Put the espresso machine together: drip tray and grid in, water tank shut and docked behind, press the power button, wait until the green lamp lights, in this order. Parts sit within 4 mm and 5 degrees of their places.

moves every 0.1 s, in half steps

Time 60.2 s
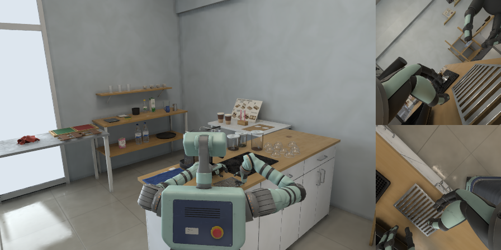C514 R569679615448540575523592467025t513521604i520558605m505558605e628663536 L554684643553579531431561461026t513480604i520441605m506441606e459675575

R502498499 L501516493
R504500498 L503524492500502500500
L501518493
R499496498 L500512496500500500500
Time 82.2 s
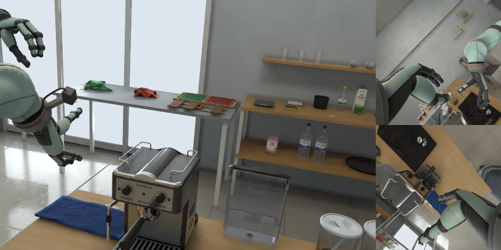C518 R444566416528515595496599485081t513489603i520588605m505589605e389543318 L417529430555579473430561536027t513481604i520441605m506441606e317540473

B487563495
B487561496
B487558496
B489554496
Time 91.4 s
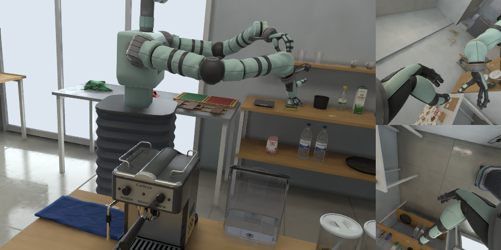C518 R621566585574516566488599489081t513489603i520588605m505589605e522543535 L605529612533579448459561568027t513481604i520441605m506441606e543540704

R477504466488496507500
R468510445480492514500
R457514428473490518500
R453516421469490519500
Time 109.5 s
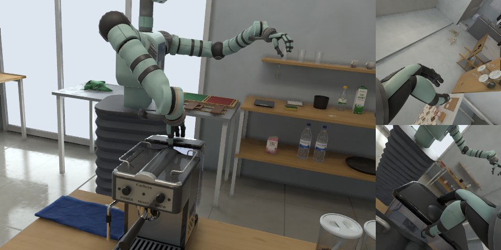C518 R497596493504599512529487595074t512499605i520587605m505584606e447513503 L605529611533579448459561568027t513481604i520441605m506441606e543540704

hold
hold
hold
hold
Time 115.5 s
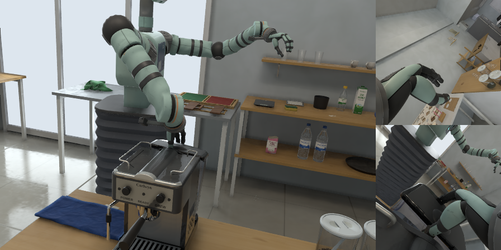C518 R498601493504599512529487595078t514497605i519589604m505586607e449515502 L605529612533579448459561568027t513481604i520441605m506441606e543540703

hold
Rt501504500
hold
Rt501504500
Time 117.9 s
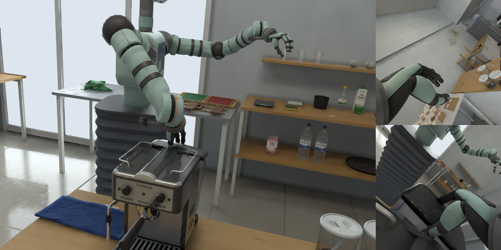C518 R498601493504599513529487595078t514497604i520588605m505586607e449515502 L605529612533579448459561568027t513481604i520441605m506441606e543540703

hold
hold
Ri499500500
hold
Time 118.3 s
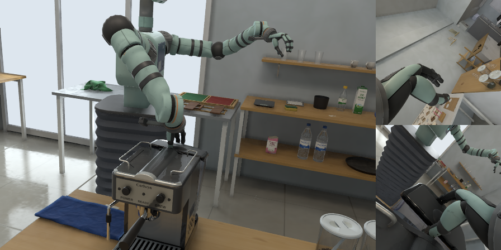C518 R497601493504599513529487595078t514497604i519589604m505586607e449515502 L605529611533579448459561568027t513481604i520441605m506441606e543540703

R499496504
hold
hold
hold
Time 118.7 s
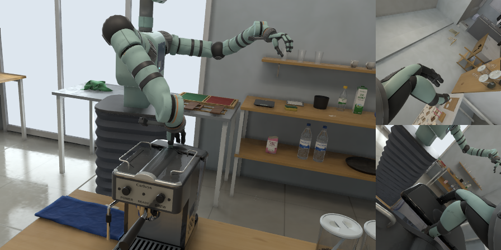C518 R498601493504599513529487595078t514497604i519589604m505586607e449515502 L605529612533579448459561568027t513481604i520441605m506441606e543540703

hold
hold
Ri501500500
Rt499502500
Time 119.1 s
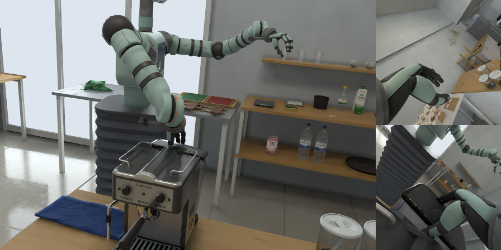C518 R498601493504599513529487595078t514498604i519589604m505586607e449515502 L605529612533579448459561568027t513481604i520441605m506441606e543540703

hold
Ri500499500
hold
hold
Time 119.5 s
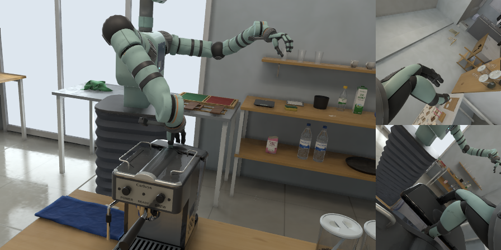C518 R498601493504599513529487595077t514498604i520588605m505586607e449515502 L605529612533579448459561568027t513481604i520441605m506441606e543540703

hold
hold
hold
hold
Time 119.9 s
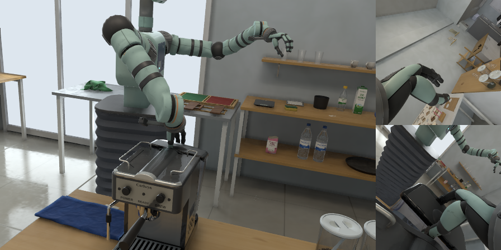C518 R498601493504599513529487595077t514498604i520588605m505586607e449515501 L605529612533579448459561568027t513481604i520441605m506441606e543540703

hold
hold
hold
hold
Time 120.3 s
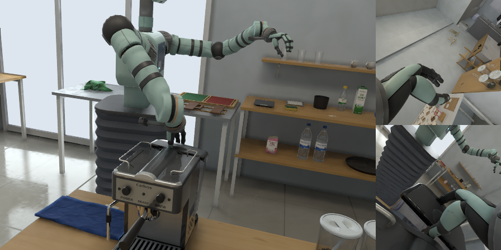C518 R498601493504599513529487595077t514498604i520588605m505586607e449515501 L605529612533579448459561568027t513481604i520441605m506441606e543540703

Ri500501499
hold
hold
hold
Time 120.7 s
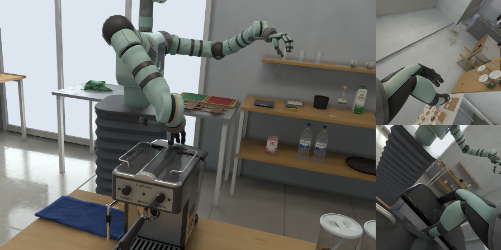C518 R498601493504599513529487595077t514498604i520588605m505586607e449515501 L605529612533579448459561568027t513481604i520441605m506441606e543540703

hold
hold
Ri500501499
Ri500501499
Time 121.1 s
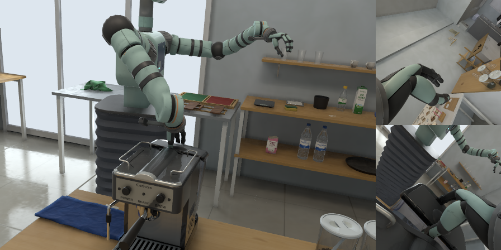C518 R498601493504599513529487595077t514498604i520588605m505586607e449515501 L605529612533579448459561568027t513481604i520441605m506441606e543540703

hold
Ri500502498
Ri500502498
Ri500502498
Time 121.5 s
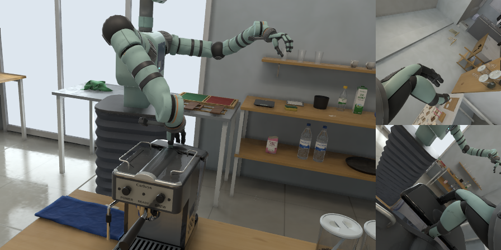C518 R498601493504599513529487595077t514498604i520589604m505586607e449515501 L605529612533579448459561568027t513481604i520441605m506441606e543540703

Ri500503498
Ri500503498
Ri500503498
Ri500503498
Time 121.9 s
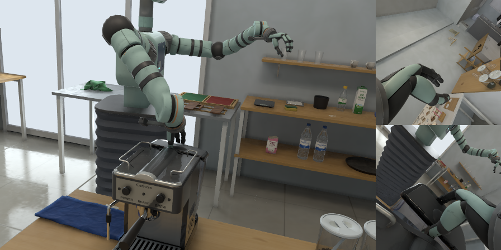C518 R498601493504599513529487595078t514498604i519589604m505586607e449515501 L605529612533579448459561568027t513481604i520441605m506441606e543540703

Ri500503498
Ri500503498
Ri500503498
hold
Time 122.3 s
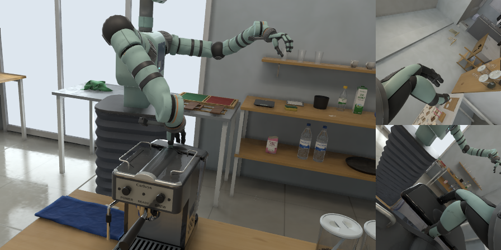C518 R498601493504599513529487595078t514498604i519590604m505586607e449515502 L605529612533579448459561568027t513481604i520441605m506441606e543540703

Ri500503498
hold
hold
hold
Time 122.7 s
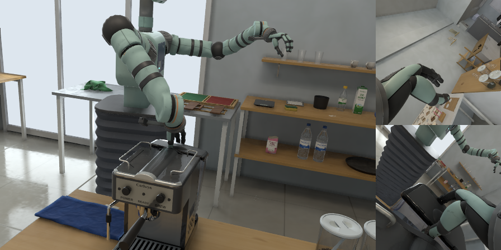C518 R498601493504599513529487595078t514498604i519590604m505586607e449515502 L605529612533579448459561568027t513481604i520441605m506441606e543540703

hold
hold
Ri501503498
Ri501503498
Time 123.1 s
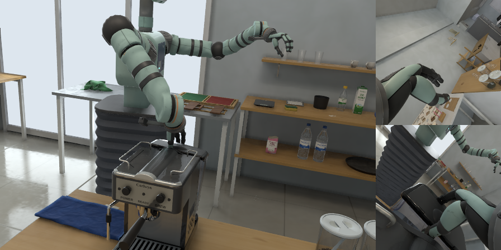C518 R498601493504599513529487595078t514498604i520590604m505586607e449515502 L605529612533579448459561568027t513481604i520441605m506441606e543540703

Rt500501500i501503498
Ri500503498
Ri500503498
Ri500503498
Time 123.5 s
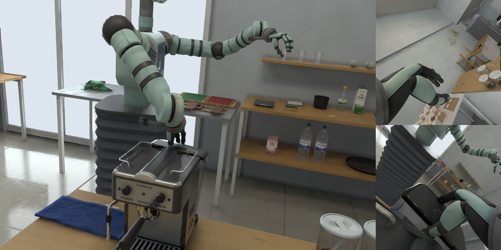C518 R498601493504599513529487595078t514498604i520590604m505586607e449515502 L605529612533579448459561568027t513481604i520441605m506441606e543540703

Ri500503498
Ri500502498
Ri500502498
Ri500502498
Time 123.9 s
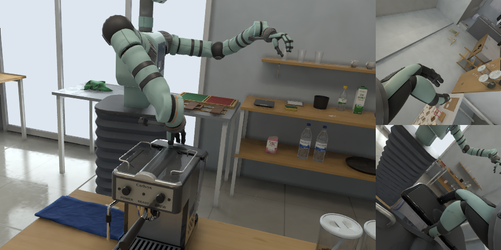C518 R498601493504599513529487595078t514498604i520590604m505586607e449515502 L605529612533579448459561568027t513481604i520441605m506441606e543540703

Ri500503498
hold
hold
hold
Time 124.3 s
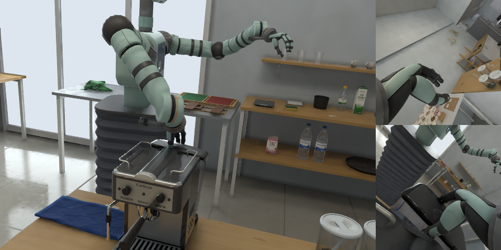C518 R498601493504599513529487595078t514498604i519590604m505586607e449515502 L605529612533579448459561568027t513481604i520441605m506441606e543540703

Rt500501500i501503498
Ri501503498
Rt501501500i501503498
Ri500503498
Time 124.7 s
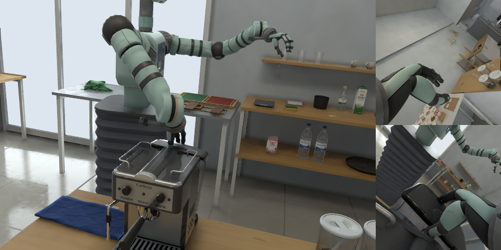C518 R498601493504599513529487595078t514498604i520590604m505586607e449515502 L605529612533579448459561568027t513481604i520441605m506441606e543540703

Ri500503498
Ri500503498
Ri500503498
Ri500503498
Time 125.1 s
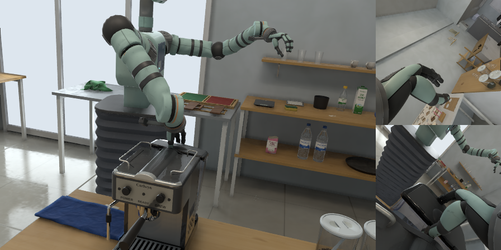C518 R498601493504599513529487595078t515498604i520590604m505586607e449515502 L605529612533579448459561568027t513481604i520441605m506441606e543540703

Ri500503498
Ri500502498
Ri500502498
Ri500502498
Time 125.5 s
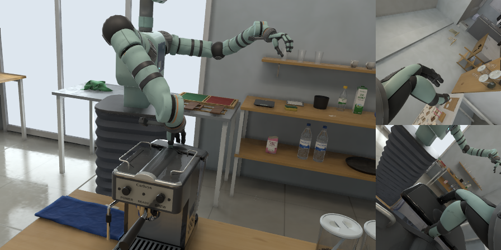C518 R498601493504599513529487595078t515498604i520590604m505586607e449515502 L605529612533579448459561568027t513481604i520441605m506441606e543540703

Ri500503498
Ri500503498
hold
hold
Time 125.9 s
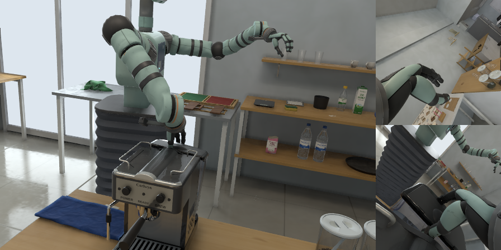C518 R498601493504599513529487595078t515498604i519590604m505586607e449515502 L605529612533579448459561568027t513481604i520441605m506441606e543540703

Rt501501500
hold
hold
hold
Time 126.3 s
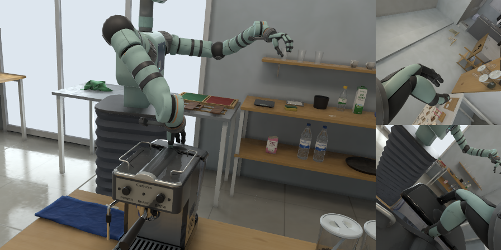C518 R498601493504599513529487595078t515498604i519590604m505586607e449515502 L605529612533579448459561568027t513481604i520441605m506441606e543540703

Ri501503498
Ri501503498
hold
Ri500503498
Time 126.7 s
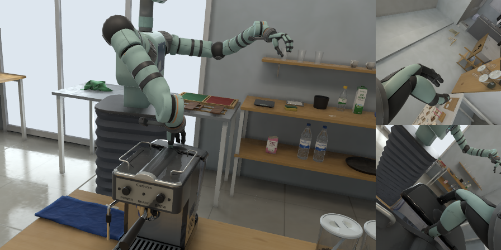C518 R498601493504599513529487595078t515498604i520590604m505586607e449515501 L605529612533579448459561568027t513481604i520441605m506441606e543540703

Ri500503498
Ri500503498
Ri500503498
Ri500503498
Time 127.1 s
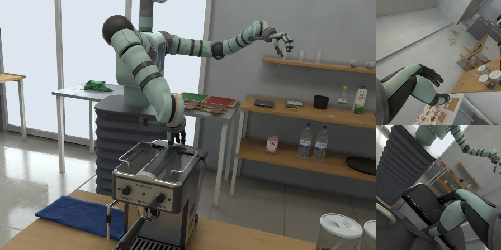C518 R498601493504599513529487595078t515498604i520590604m505586607e449515502 L605529612533579448459561568027t513481604i520441605m506441606e543540703

Rt501501500i500503498
Ri500503498
Ri500503498
Ri500503498
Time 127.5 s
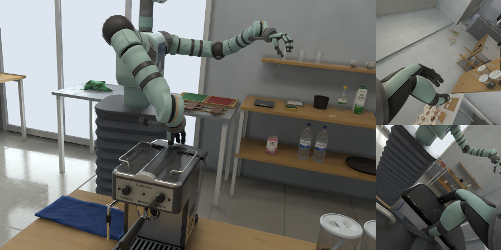C518 R498601493504599513529487595078t515498604i520590604m505586607e449515502 L605529612533579448459561568027t513481604i520441605m506441606e543540703

Ri500502498
Ri500502498
Ri500502498
Ri500503498
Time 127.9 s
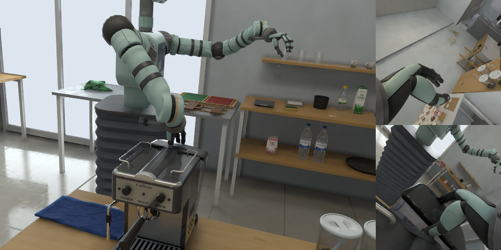C518 R498601493504599513529487595078t515498604i519590604m505586607e449515502 L605529612533579448459561568027t513481604i520441605m506441606e543540703

hold
hold
hold
Ri501503498
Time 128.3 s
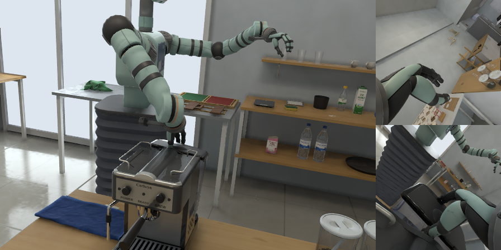C518 R498601493504599513529487595078t515498604i519590604m505586607e449515502 L605529612533579448459561568027t513481604i520441605m506441606e543540703

Ri501503498
Ri501503498
Ri500503498
Ri500503498
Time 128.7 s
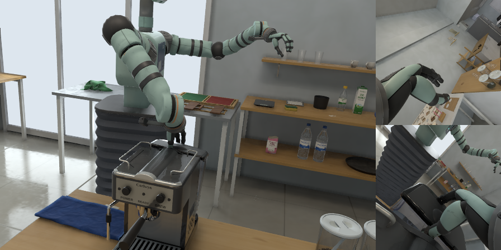C518 R498601493504599513529487595078t515498604i520590604m505586607e449515502 L605529612533579448459561568027t513481604i520441605m506441606e543540703

Rt501501500i500503498
Ri500503498
Ri500503498
Ri500503498
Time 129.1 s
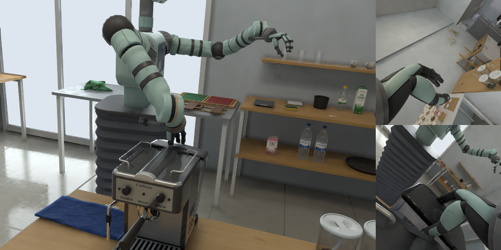C518 R498601493504599513529487595078t515498604i520590604m505586607e449515502 L605529612533579448459561568027t513481604i520441605m506441606e543540703

Ri500503498
Ri500503498
Ri500503498
Ri500503498
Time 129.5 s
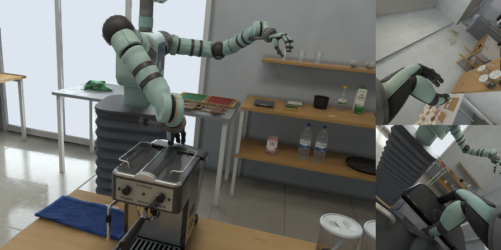C518 R498601493504599513529487595078t515498604i519590604m505586607e449515502 L605529612533579448459561568027t513481604i520441605m506441606e543540703

Ri500503498
Ri500503498
Ri501503498
Ri501503498
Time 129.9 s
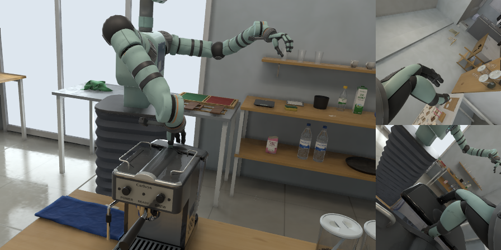C518 R498601493504599513529487595078t515498604i520590604m505586607e449515502 L605529612533579448459561568027t513481604i520441605m506441606e543540703

R497490503i501503498
R495482505i500503498
R497470505i500501500
R499458506i500499500
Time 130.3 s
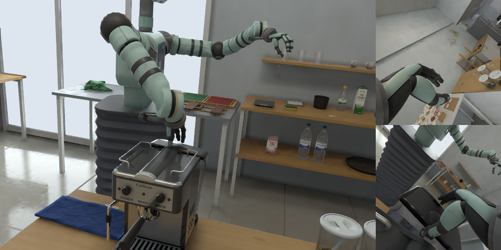C518 R497597493504599512529487595078t516498604i520590604m505586607e448514502 L605529611533579448459561568027t513481604i520441605m506441606e543540703

R497450503
R497448503
R502436511504500499500t499496501m500501500
R507422522509500498500t498493500m500502499
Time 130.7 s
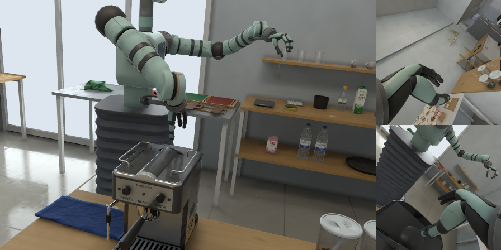C518 R498584495505599514529485594079t515496605i520589604m505586607e443509505 L605529612533579448459561568027t513481604i520441605m506441606e543540703

R516436547516500493500t497492499m500503499
R528460574527500490500
R533474586531498489500
R533480586531496491500
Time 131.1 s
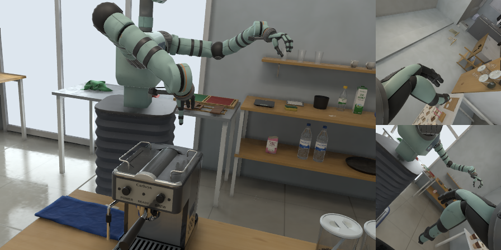C518 R505575511511594533527466590081t513490604i520589604m505589606e441507506 L605529612533579448459561568027t513481604i520441605m506441606e543540703

R527486568524494493500
R516492545517496496500t500499500
R507494524
Rm500501500
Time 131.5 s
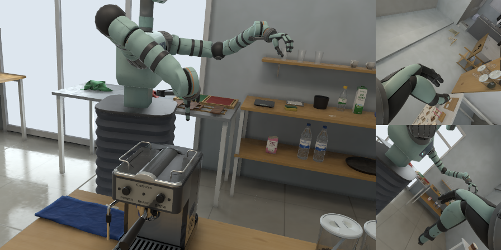C518 R509574519512590542524456587081t513489603i520589604m505589606e443509505 L605529612533579448459561568027t513481604i520441605m506441606e543540703

R497496503500500498500
R497498503
hold
B497500502
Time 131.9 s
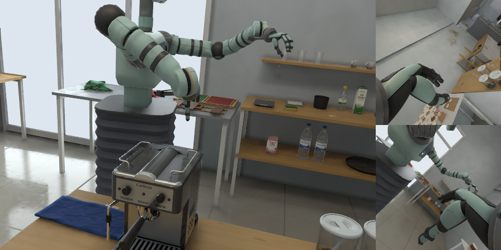C518 R508574519513590543523456586081t513489603i520589604m505590606e443509505 L605529612533579448459561568027t513481604i520441605m506441606e543540703

B492500506
B485500511
B477500517
B470500522
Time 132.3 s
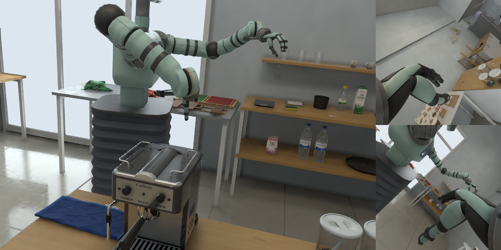C518 R506574522510590543520456587081t513489603i520589604m505590606e441508505 L599530618534579450456561566027t513481604i520441605m506441606e534540707

B464500526
B459500530
B453499534
B448499538
